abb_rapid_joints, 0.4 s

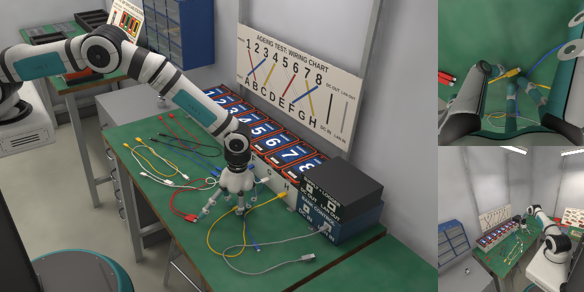R joints 39 67 64 0 50 35, 583 -424 21, 0 1 -100, 28 -96 -1, 28, tips 0 -23 147, 117 -38 125, 12 17 147, -13 17 147, -112 -36 129. Torso joints 737. Base. Camera 83 -1174 861, 42 71 -57, 86 -51 -1
MoveAbsJ [39.2,66.9,63.6,0.3,49.6,34.5], vmax, fine, tool0;
g_MoveTo 27.9;
Set_thumb [0.0,-23.4,147.2];
Set_index [117.2,-38.0,124.6];
Set_middle [12.1,17.2,146.7];
Set_ring [-12.5,17.4,146.9];
Set_little [-112.3,-36.3,129.3];
Set_torso [737.3];
Set_base [0.0,0.0,0.0];

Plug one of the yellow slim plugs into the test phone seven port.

MoveAbsJ [40.5,61.9,69.1,5.1,47.1,39.0], vmax, fine, tool0;
g_MoveTo 32.9;
Set_thumb [0.0,-23.4,146.2];
Set_index [115.0,-37.0,127.2];
Set_middle [14.8,19.7,146.5];
Set_ring [-14.8,19.8,146.6];
Set_little [-112.5,-36.3,129.2];
Set_base [-0.1,0.0,0.0];
